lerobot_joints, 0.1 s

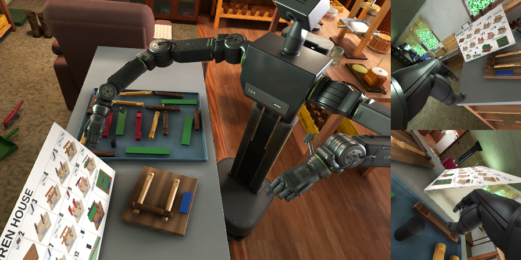R joints 69 58 -82 61 136 -30 -75, 665 -397 68, 39 7 -92, 70 62 34, 15, tips 12 20 104, 13 59 106, 6 37 62, -9 34 55, -18 33 50. L joints 130 75 -120 124 80 -43 39, 509 220 271, 19 -21 -96, -91 32 -25, 18, tips 13 -18 104, 13 -61 105, 5 -37 62, -8 -34 56, -18 -33 50. Torso joints 742. Base. Camera 960 242 861, -57 -39 -72, -64 76 11
{"right_j1.pos": 68.5, "right_j2.pos": 58.3, "right_j3.pos": -81.8, "right_j4.pos": 61.1, "right_j5.pos": 135.6, "right_j6.pos": -30.4, "right_j7.pos": -75.2, "right_grip.pos": 19, "right_thumb_x.pos": 12.5, "right_thumb_y.pos": 19.9, "right_thumb_z.pos": 104.3, "right_index_x.pos": 12.9, "right_index_y.pos": 58.9, "right_index_z.pos": 105.6, "right_middle_x.pos": 5.5, "right_middle_y.pos": 36.9, "right_middle_z.pos": 62.3, "right_ring_x.pos": -8.5, "right_ring_y.pos": 33.9, "right_ring_z.pos": 55.5, "right_little_x.pos": -18.1, "right_little_y.pos": 32.7, "right_little_z.pos": 49.6, "left_j1.pos": 129.9, "left_j2.pos": 74.7, "left_j3.pos": -120.3, "left_j4.pos": 123.9, "left_j5.pos": 80.0, "left_j6.pos": -42.8, "left_j7.pos": 39.1, "left_grip.pos": 22, "left_thumb_x.pos": 12.6, "left_thumb_y.pos": -18.0, "left_thumb_z.pos": 104.4, "left_index_x.pos": 12.8, "left_index_y.pos": -60.7, "left_index_z.pos": 105.3, "left_middle_x.pos": 5.4, "left_middle_y.pos": -36.6, "left_middle_z.pos": 62.1, "left_ring_x.pos": -8.2, "left_ring_y.pos": -34.0, "left_ring_z.pos": 55.8, "left_little_x.pos": -17.8, "left_little_y.pos": -32.7, "left_little_z.pos": 50.0, "t1.pos": 741.5, "forward.pos": 0.0, "left.pos": 0.0, "turn_left.pos": 0.0}

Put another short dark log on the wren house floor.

{"right_j1.pos": 65.6, "right_j2.pos": 56.8, "right_j3.pos": -79.7, "right_j4.pos": 58.6, "right_j5.pos": 137.2, "right_j6.pos": -30.5, "right_j7.pos": -78.7, "right_grip.pos": 19, "right_thumb_x.pos": 12.4, "right_thumb_y.pos": 20.0, "right_thumb_z.pos": 104.3, "right_index_x.pos": 12.8, "right_index_y.pos": 58.9, "right_index_z.pos": 105.6, "right_middle_x.pos": 5.5, "right_middle_y.pos": 37.0, "right_middle_z.pos": 62.4, "right_ring_x.pos": -8.5, "right_ring_y.pos": 33.9, "right_ring_z.pos": 55.5, "right_little_x.pos": -18.0, "right_little_y.pos": 32.7, "right_little_z.pos": 49.2, "left_j1.pos": 129.9, "left_j2.pos": 74.7, "left_j3.pos": -120.3, "left_j4.pos": 123.9, "left_j5.pos": 80.0, "left_j6.pos": -42.8, "left_j7.pos": 39.1, "left_grip.pos": 22, "left_thumb_x.pos": 12.8, "left_thumb_y.pos": -18.5, "left_thumb_z.pos": 104.3, "left_index_x.pos": 12.1, "left_index_y.pos": -60.8, "left_index_z.pos": 105.4, "left_middle_x.pos": 5.3, "left_middle_y.pos": -36.6, "left_middle_z.pos": 61.7, "left_ring_x.pos": -8.2, "left_ring_y.pos": -34.1, "left_ring_z.pos": 55.9, "left_little_x.pos": -18.1, "left_little_y.pos": -32.7, "left_little_z.pos": 50.4, "t1.pos": 741.5, "forward.pos": 0.0, "left.pos": -0.1, "turn_left.pos": 0.0}
